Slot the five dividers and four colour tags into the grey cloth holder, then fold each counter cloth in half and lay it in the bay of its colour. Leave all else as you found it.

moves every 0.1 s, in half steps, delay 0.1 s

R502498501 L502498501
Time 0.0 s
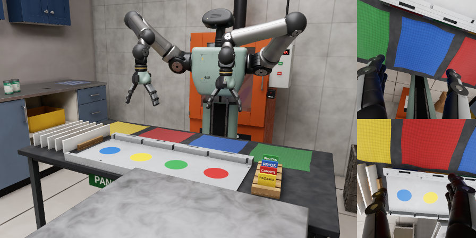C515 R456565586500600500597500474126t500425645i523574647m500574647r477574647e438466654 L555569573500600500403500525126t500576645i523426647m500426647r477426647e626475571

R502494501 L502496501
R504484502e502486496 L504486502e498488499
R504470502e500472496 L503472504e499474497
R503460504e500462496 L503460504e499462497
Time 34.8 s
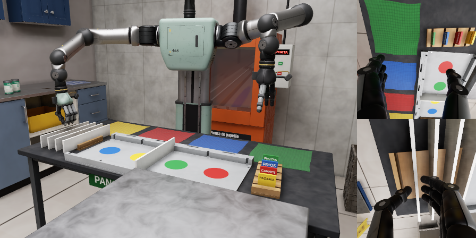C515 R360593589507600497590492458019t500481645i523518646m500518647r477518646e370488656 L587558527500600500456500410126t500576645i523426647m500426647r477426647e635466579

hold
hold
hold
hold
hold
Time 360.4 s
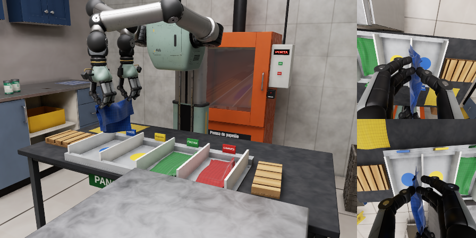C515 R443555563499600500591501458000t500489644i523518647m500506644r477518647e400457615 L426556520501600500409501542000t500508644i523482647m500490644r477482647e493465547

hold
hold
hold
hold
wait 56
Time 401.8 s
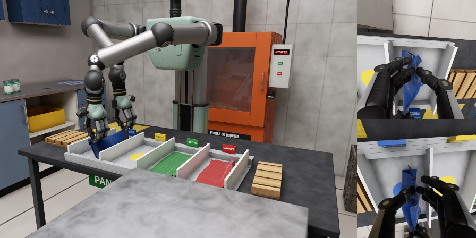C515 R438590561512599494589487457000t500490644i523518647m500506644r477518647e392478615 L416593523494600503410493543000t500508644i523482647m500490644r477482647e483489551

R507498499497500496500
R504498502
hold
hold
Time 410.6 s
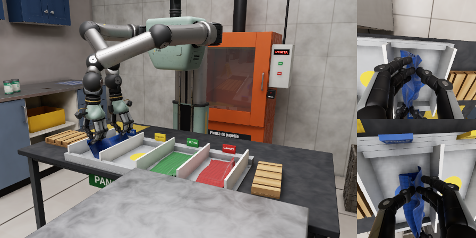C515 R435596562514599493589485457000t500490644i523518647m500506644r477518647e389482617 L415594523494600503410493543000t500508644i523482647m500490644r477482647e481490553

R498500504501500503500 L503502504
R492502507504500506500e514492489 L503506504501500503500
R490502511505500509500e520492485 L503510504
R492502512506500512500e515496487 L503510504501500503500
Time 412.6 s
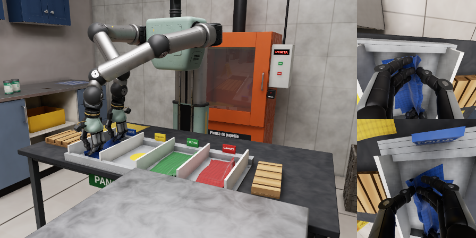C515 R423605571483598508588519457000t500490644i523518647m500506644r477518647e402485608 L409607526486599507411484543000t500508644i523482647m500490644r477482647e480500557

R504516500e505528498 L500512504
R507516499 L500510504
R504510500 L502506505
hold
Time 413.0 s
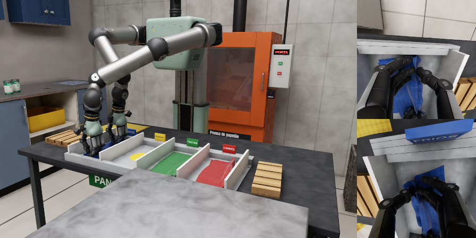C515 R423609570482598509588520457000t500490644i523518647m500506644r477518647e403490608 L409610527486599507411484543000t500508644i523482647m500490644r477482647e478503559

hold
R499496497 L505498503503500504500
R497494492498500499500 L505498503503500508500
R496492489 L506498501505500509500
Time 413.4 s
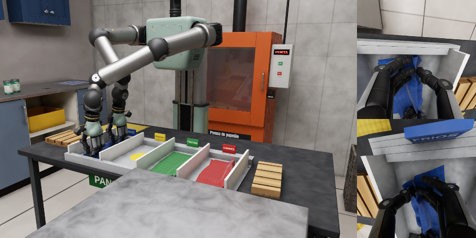C515 R423609570482598509588520457000t500490644i523518647m500506644r477518647e403490608 L409611527484598508411482543000t500508644i523482647m500490644r477482647e479504559

R496490489499500497500 L506498501506500510500
R497490492 L504500502506500512500
R495492491 L503498504504500511500
R496494489
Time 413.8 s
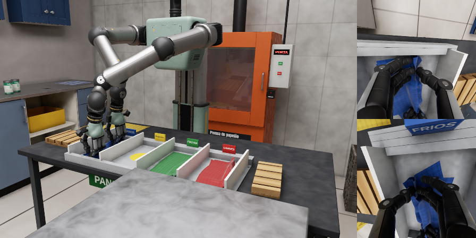C515 R422608567484598508589518457000t500490644i523518647m500506644r477518647e402489608 L409611527477597511413474542000t500508644i523482647m500491644r477482647e484503553

R496494489498500499500
R496496489
R496496489
R496496489499500497500 L504498502
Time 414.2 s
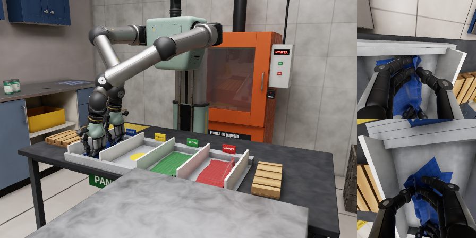C515 R421607564484598507589517457000t500490644i523518647m500506644r477518647e403489608 L409611527475596512413473542000t500508644i523482647m500491644r477482647e486503551

R496496489
hold
hold
hold
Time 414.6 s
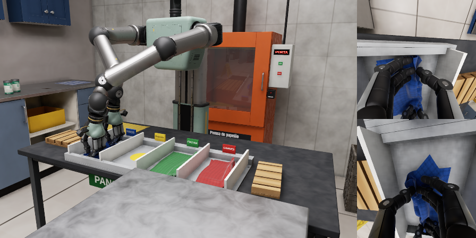C515 R421606562486599507589516457000t500490644i523518647m500506644r477518647e403489608 L409611527475596512413473542000t500508644i523482647m500491644r477482647e486503551

Ri500506500
Ri500510502
Ri500510502
Ri500510502
Ri500510501
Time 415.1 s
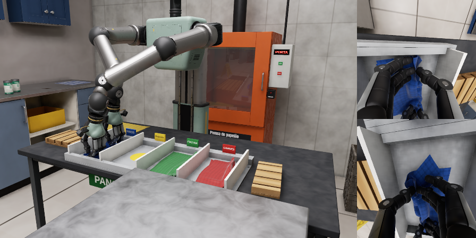C515 R421606562485599507589516457000t500490644i523528648m500506644r477518647e403489608 L409611527475596512413473542000t500508644i523482647m500491644r477482647e486503551

Ri500510501
Ri500510501
Ri500510500
Ri500510500
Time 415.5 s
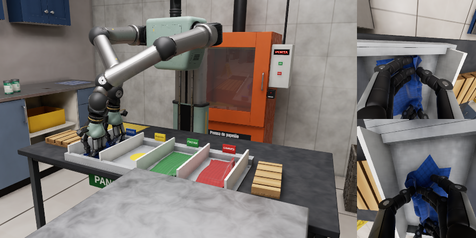C515 R421606562485599507589516457000t500490644i523540650m500506644r477518647e403489608 L409611527475596512413473542000t500508644i523482647m500491644r477482647e486503551

Ri500510500
Ri500510499
Ri500510499
Ri500510498
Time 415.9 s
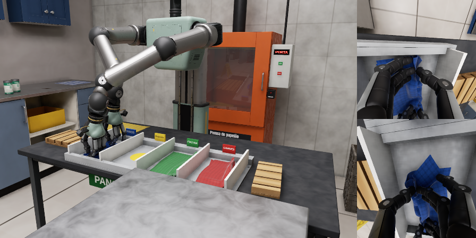C515 R421606562485599507589516457000t500490644i523551649m500506644r477518647e403489608 L409611527475596512413473542000t500508644i523482647m500491644r477482647e486503551

Ri500510498
Ri500509498
R501500503
R502502505i500504499
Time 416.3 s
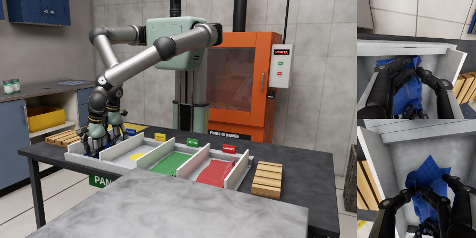C515 R421607562485599507589516457000t500490644i523564647m500506644r477518647e403489608 L409611527475596512413473542000t500508644i523482647m500491644r477482647e486503551

R502502505500498500500
R502500505
hold
hold
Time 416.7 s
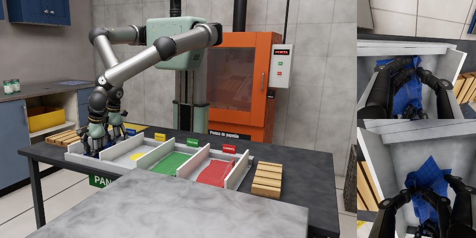C515 R421607563485599507589516458000t500490644i523565647m500506644r477518647e403490608 L409611527475596512413473542000t500508644i523482647m500491644r477482647e486503551

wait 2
R503502504
R503506504
R503506504
R501504503
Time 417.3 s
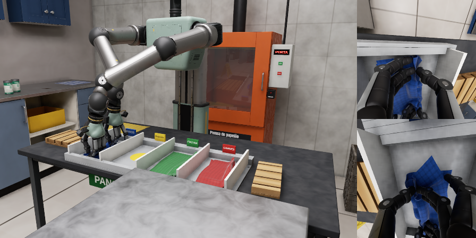C515 R421608563486599507589516458000t500490644i523565647m500506644r477518647e403490608 L409611527475596512413473542000t500508644i523482647m500491644r477482647e486503551

R501504503
R503506504
hold
hold
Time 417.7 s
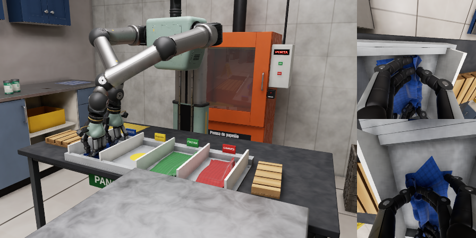C515 R422609563486599507589515458000t500490644i523565646m500506644r477518647e403491608 L409611527475596512413473542000t500508644i523482647m500491644r477482647e486503551

R501504503501500503500
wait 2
R502502505
R505502509
R506500512501498503500
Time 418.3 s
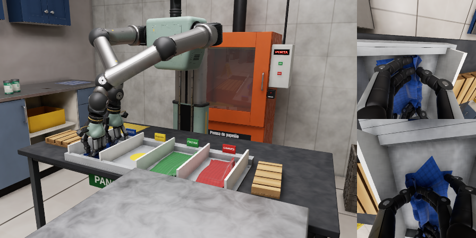C515 R422609563486599507589515458000t500490644i523566646m500506644r477518647e403491608 L409611527475596512413473542000t500508644i523482647m500491644r477482647e486503551

R506500514501496503500
R506502514501496503500
R507502512501496503500
R506500514501494503500
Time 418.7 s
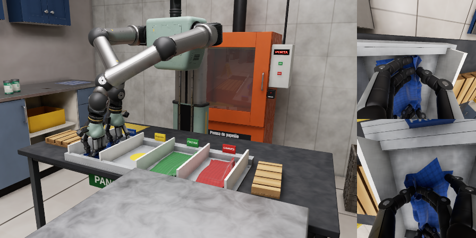C515 R423609565486599507590515459000t500490644i523567646m500506644r477518647e402491608 L409611527475596512413473542000t500508644i523482647m500491644r477482647e486503551

R506500514501494503500
R505502513499494502500
R505502513499494502500
R505500513
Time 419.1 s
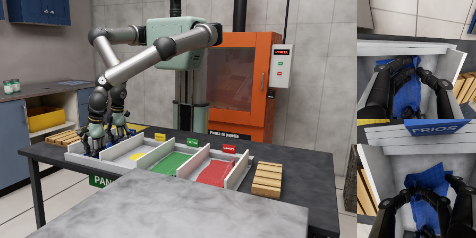C515 R424609567486599506591516463000t500490644i523567646m500506644r477518647e401490609 L409611527475596512413473542000t500508644i523482647m500491644r477482647e486503551

R506500514501496503500
R506502514501494503500
R507502512
R505502509502496501500
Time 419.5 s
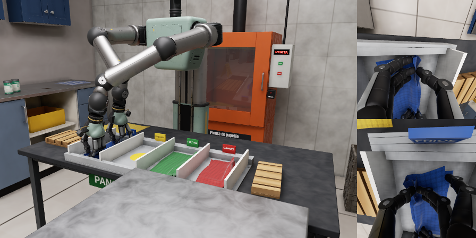C515 R425609570485599505593516466000t500490644i523567646m500506644r477518647e401490609 L409611527475596512413473542000t500508644i523482647m500491644r477482647e486503551

Re510498494
hold
R501500503499500502500
hold
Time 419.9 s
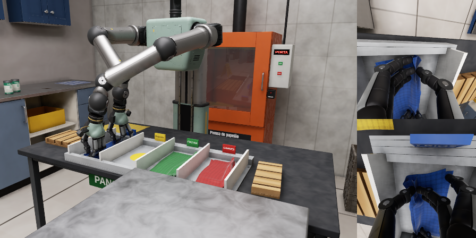C515 R425609570485599506593516467000t500490644i523567646m500506644r477518647e401489609 L409611527475596512413473542000t500508644i523482647m500491644r477482647e486503551

hold
hold
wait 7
R501498503
R501494503
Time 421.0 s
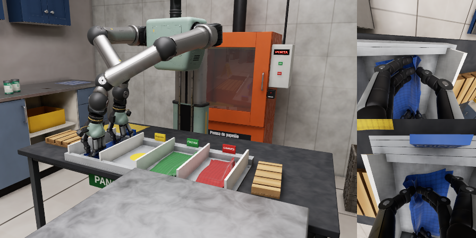C515 R425609570485599505593516467000t500490644i523567646m500506644r477518647e401489609 L409611527475596512413473542000t500508644i523482647m500491644r477482647e486503551

R501492503
R501490503
R504492500499502502500
R506496496500506500500
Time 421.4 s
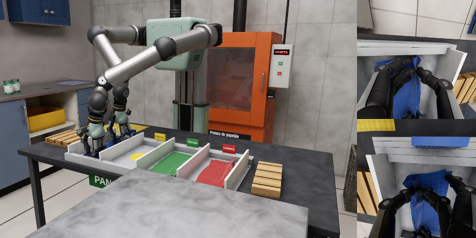C515 R425607571485599505593516467000t500490644i523566646m500506644r477518647e401488609 L409611527475596512413473542000t500508644i523482647m500491644r477482647e486503551

R508500497500506500500
R507500499500506500500
R508498497500506500500
R508498497500506500500
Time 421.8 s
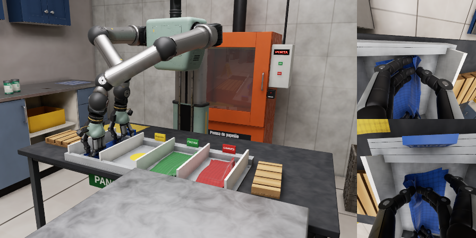C515 R427607570485599506591516463000t500490644i523566646m500506644r477518647e402489608 L409611527475596512413473542000t500508644i523482647m500491644r477482647e486503551

hold
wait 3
Rt500490501m500506501
hold
Rt500490501m500506501
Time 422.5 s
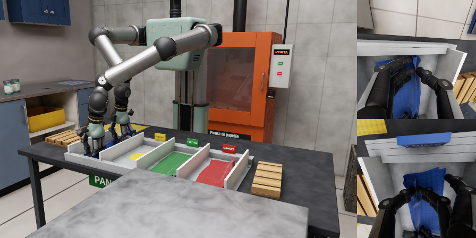C515 R428607569485599506591516461000t500489644i523566646m500507644r477518647e403489608 L409611527475596512413473542000t500508644i523482647m500491644r477482647e486503551

Rt500492501m500507502
Rm500507501
Rm500507501
Rm500506501
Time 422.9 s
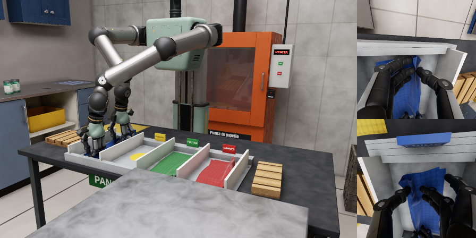C515 R428607569485599506591516461019t500478645i523566646m500515646r477518647e403489608 L409611527475596512413473542000t500508644i523482647m500491644r477482647e486503551

Rm500507501
hold
hold
Rm500502500
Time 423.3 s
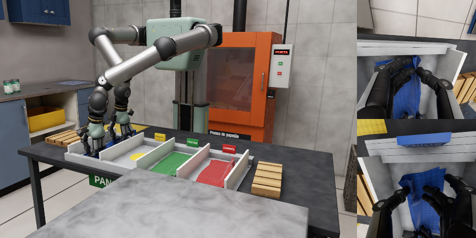C515 R428607569485599506591516461027t500477645i523566646m500523647r477518647e403489608 L409611527475596512413473542000t500508644i523482647m500491644r477482647e486503551

hold
Lt500503500m500494502
Lt500508500m500493502
hold
Lt500509501m500493501
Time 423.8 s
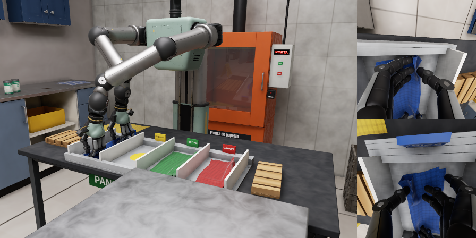C515 R428607569485599506591516461029t500477645i523566646m500524647r477518647e403489608 L409611527475596512413473542008t500511644i523482647m500486646r477482647e486503551

Lt500510501m500494501
Lt500510501
Lt500510501m500497500
Lt500511500
